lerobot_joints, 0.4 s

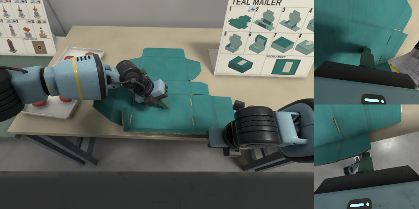R joints 87 53 -85 140 55 -91 89, 338 -195 814, 16 0 -99, -5 -100 -1, 0. L joints 101 22 -98 88 -85 45 -124, 500 -34 795, -2 -58 -81, -4 -81 58, 0. Torso joints 403. Base. Camera 183 1 1294, 54 0 -84, 0 -100 0
{"right_j1.pos": 87.2, "right_j2.pos": 53.2, "right_j3.pos": -85.4, "right_j4.pos": 140.3, "right_j5.pos": 54.7, "right_j6.pos": -90.6, "right_j7.pos": 88.6, "right_grip.pos": 0, "left_j1.pos": 101.3, "left_j2.pos": 22.4, "left_j3.pos": -97.6, "left_j4.pos": 88.0, "left_j5.pos": -84.9, "left_j6.pos": 44.9, "left_j7.pos": -124.4, "left_grip.pos": 0, "t1.pos": 402.9, "forward.pos": 0.0, "left.pos": 0.0, "turn_left.pos": 0.0}

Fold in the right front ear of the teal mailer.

{"right_j1.pos": 87.4, "right_j2.pos": 54.2, "right_j3.pos": -87.9, "right_j4.pos": 139.7, "right_j5.pos": 43.1, "right_j6.pos": -87.0, "right_j7.pos": 88.3, "right_grip.pos": 0, "left_j1.pos": 100.4, "left_j2.pos": 21.5, "left_j3.pos": -98.4, "left_j4.pos": 86.5, "left_j5.pos": -85.3, "left_j6.pos": 44.8, "left_j7.pos": -124.7, "left_grip.pos": 0, "t1.pos": 402.6, "forward.pos": 0.0, "left.pos": 0.1, "turn_left.pos": 0.0}
